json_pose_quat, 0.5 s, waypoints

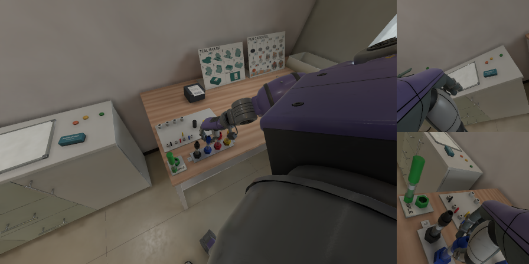R 323 -339 101, -1 0 -100, 97 26 -1, 15, tips 15 32 124, 24 62 125, 5 62 125, -10 43 56. L 447 265 445, 0 0 -100, -100 0 0, 96, tips 15 12 123, 21 -106 124, 4 -106 125, -13 -107 122. Base. Head -45 50. Camera 105 -54 575, 45 -45 -77, -71 -71 0
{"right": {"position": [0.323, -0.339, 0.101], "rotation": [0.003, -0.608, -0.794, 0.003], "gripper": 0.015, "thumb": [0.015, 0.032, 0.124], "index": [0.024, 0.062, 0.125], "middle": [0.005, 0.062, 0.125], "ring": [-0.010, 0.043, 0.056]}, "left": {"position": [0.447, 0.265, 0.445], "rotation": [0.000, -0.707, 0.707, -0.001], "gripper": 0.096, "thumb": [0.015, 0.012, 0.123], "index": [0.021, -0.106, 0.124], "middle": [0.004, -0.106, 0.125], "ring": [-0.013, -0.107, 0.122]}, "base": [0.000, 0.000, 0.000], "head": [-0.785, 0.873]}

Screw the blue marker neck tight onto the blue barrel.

{"right": {"position": [0.325, -0.339, 0.101], "rotation": [0.001, -0.887, -0.462, 0.002], "gripper": 0.000, "thumb": [0.019, 0.061, 0.111], "index": [0.021, 0.047, 0.120], "middle": [0.005, 0.047, 0.118]}, "left": {"position": [0.446, 0.265, 0.445], "rotation": [0.000, -0.707, 0.707, 0.000]}}
